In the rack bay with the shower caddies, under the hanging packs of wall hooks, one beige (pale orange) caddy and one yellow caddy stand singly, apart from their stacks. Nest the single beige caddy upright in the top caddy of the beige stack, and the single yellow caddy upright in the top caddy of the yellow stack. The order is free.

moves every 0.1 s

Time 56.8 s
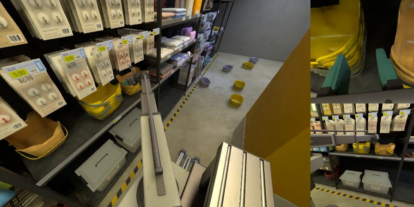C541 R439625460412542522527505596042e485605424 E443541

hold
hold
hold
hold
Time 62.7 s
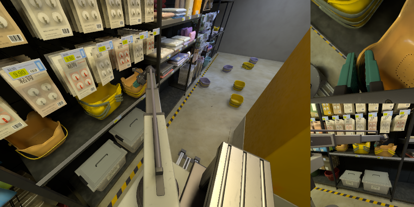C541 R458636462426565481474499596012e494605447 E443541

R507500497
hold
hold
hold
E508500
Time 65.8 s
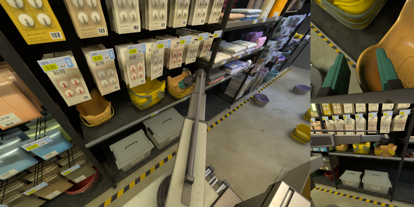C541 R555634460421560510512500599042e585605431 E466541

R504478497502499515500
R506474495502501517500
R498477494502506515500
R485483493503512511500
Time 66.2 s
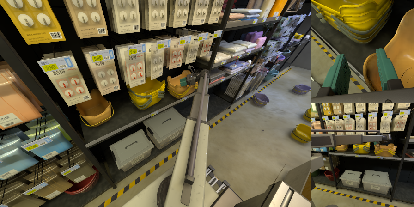C541 R556626458410542513514500599042e590605428 E466541

R475488492503516507500
R471491490502518505500
R469494487502519503500
R466495482503519502500
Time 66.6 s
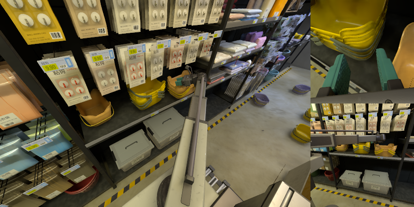C541 R545622454413535535537498593042e578605414 E466541

R463496475503516501500
R459498469502512500500
R457500465501507499500
R456502464500502498500
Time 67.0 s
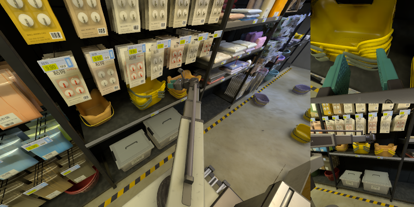C541 R531621445420533550552496585042e561605394 E466541

R455504463500498497500
R455505462499495497500
R455505462499493496500
R455505463499491496500
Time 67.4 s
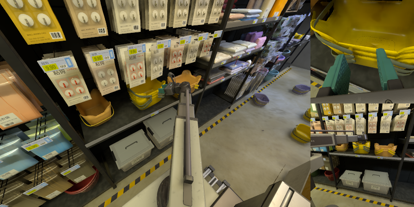C541 R513622430420536548549495587042e546605381 E466541

R454505464500489497500
R453505464500488497500
R451504465500488497500
R450502467500488498500
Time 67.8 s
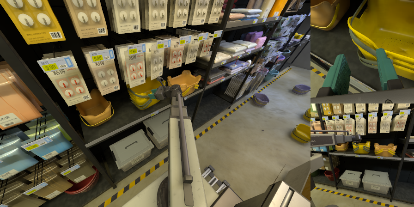C541 R492625414415541535535492594042e532605372 E466541

R449500470501488499500
R448500472501489500500
R447498476502491501500
R446496480502492503500
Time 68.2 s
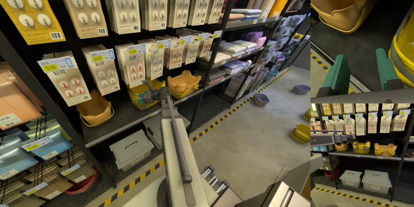C541 R472625403412541523521491597042e516605367 E466541

R445493484502493504500
R444492487502494505500
R449491490502496505500
R458492493502498505500
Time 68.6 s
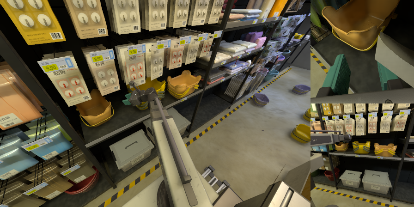C541 R452623397409536517514489598042e501605364 E466541

R475494497502499504500
R489497500
hold
hold
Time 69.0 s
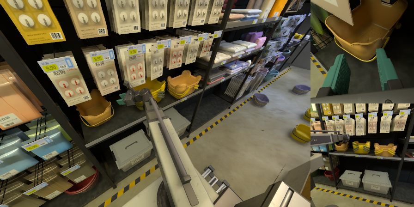C541 R443621396407533517513487598042e496605364 E466541

hold
R500502500
R500508500e500508501
R500516500e500517501
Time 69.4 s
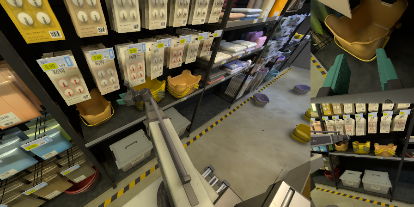C541 R443620396407532517513487598042e496605364 E466541

R500523500e500521501
R500525500e500524501
R500523500e500523501
R500515500e500515501
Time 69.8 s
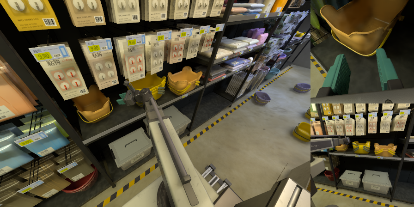C541 R443620396407532517513487598042e496605364 E466541

hold
hold
hold
R487497496500500502500
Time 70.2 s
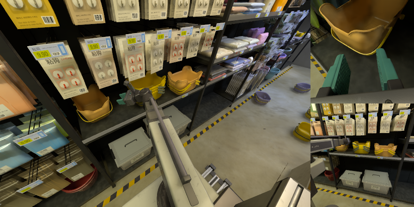C541 R443620396407532517513487598042e496605364 E466541

R473494490501500504503
R458490484502500506500
R450488480503499507505
R446489478503498507500
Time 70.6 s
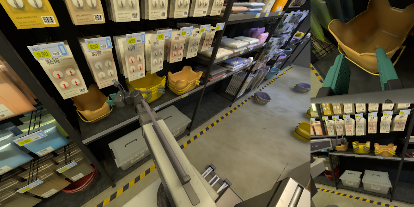C541 R426617390404524517514486598042e485605360 E466541

R445490478502496506507
R444492477502495504500
R444495478502496503500
R444500479502498500500
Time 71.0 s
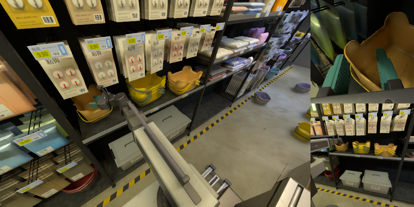C541 R404614381403519513509484598044e468605355 E466541

R444504482501500497500
R451507486501503496500
R458508489500505495500
R470507492500505496500
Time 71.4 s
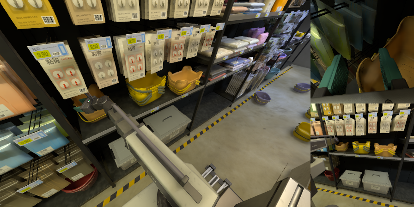C541 R386617376405525517513482598049e451605350 E466541

R479506495500504496500
R488504497
hold
hold
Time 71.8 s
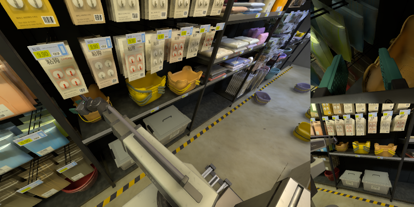C541 R381618375406527519515482597049e445605348 E466541

hold
R500503501500501498500
R500507502500501496500
R500511502499501493500
R501514502498501492500
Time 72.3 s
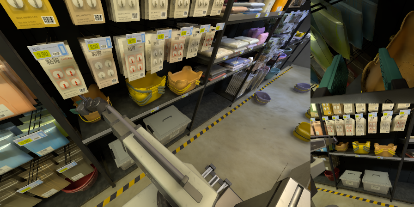C541 R381620375407532520515482597049e444605348 E466541

R501515502498502491500
R501515502499502491500
R501515502499502491500
R501514502499502491500
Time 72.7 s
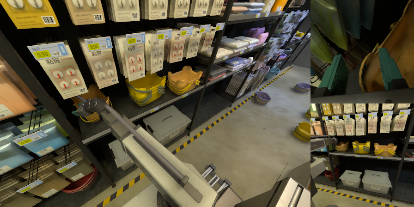C541 R382625376412542521515482597049e442605348 E466541

R501512502499501492500
R501510502499501493500
R501508502499501495500
R501506501499501496500
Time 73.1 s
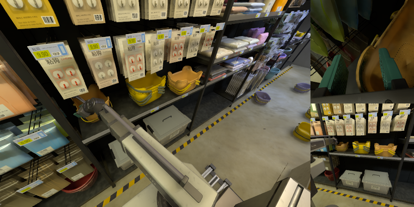C541 R382630377417552522515482597049e440605349 E466541

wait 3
R500500500500500500460
R500500500500500500460
R500500500500500500460
hold
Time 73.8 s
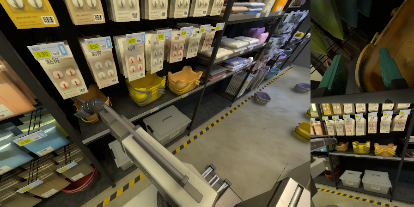C541 R382631377418553522515482597049e440605349 E466541

hold
R500500500500500500460
hold
hold
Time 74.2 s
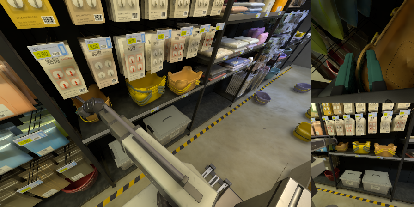C541 R382631377418553522515482597014e440605349 E466541

hold
hold
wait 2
R505500500500497500500
R510500500500494500500
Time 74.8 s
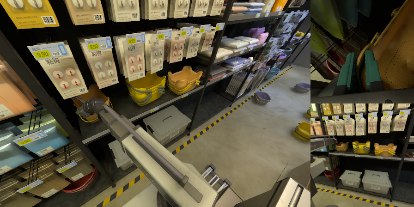C541 R383631377418553522513481597013e441605349 E466541

R516500501499491500500
R520500501499490500500
R522500501499489500500
R523500501499489500500
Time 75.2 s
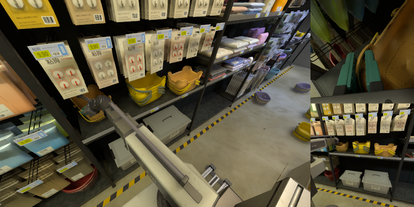C541 R389631377416553512501481598013e447605354 E466541

R524500501499489500500
R525500501499488500500
R526500501499488500500
R526500501499489500500
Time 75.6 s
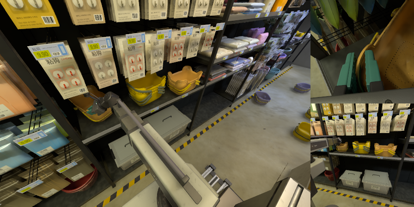C541 R399631377416553495483481597013e456605359 E466541

R527500500499489500500
R528500500499489500500
R528500501499489500500
R529500501499488500500
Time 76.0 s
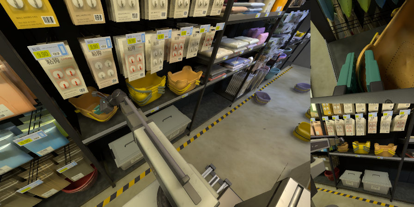C541 R410631377417553482467481593013e464605365 E466541

R530500501499488500500
R531500502499489500500
R531500502499489500500
R531500502500489500500
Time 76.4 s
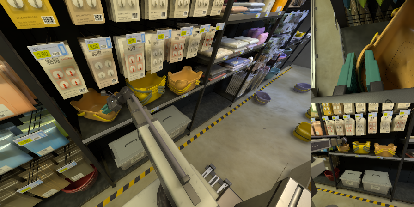C541 R422631377422553468452481586013e472605371 E466541

R532500502500489500500
R534500502499488499500
R534500502499488499500
R533500503499489499500
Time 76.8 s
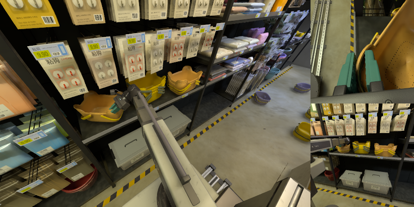C541 R433631378427553457440481578013e480605377 E466541

R527500503499491500500
R519500502499494499500
R510500501
hold
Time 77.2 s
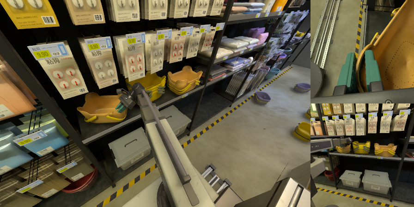C541 R443631379433553449431481570013e484605380 E466541

hold
hold
R500500500500500500529
hold
hold
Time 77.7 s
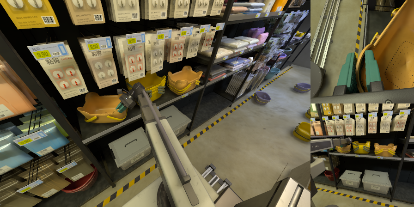C541 R443631379433553449431481570013e485605380 E466541

hold
hold
hold
hold
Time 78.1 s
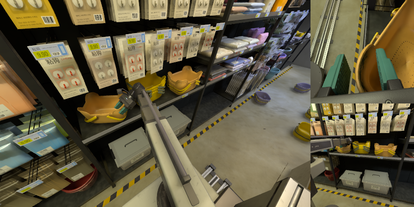C541 R443631379433553449431481570042e484605380 E466541

hold
R500498500498500501500
R501494500496499503500
R502488500494499506500
R504482500492499509500
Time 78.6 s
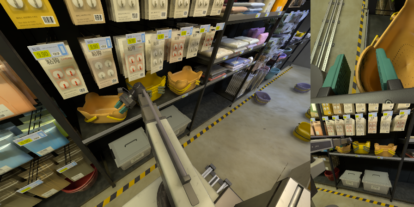C541 R444628379431549446431482571042e485605381 E466541

R505477501490499511500
R508473502488500513500
R503475502489504511500
R494483500492512507500
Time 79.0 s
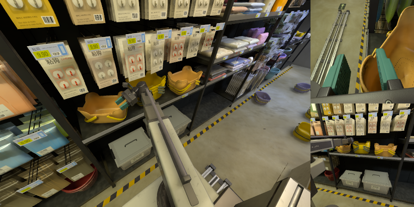C541 R446619379425530441435482574042e490605384 E466541

R487491499495517503500
R485496498497520501500
R485498500498520501500
R486498501498521501500
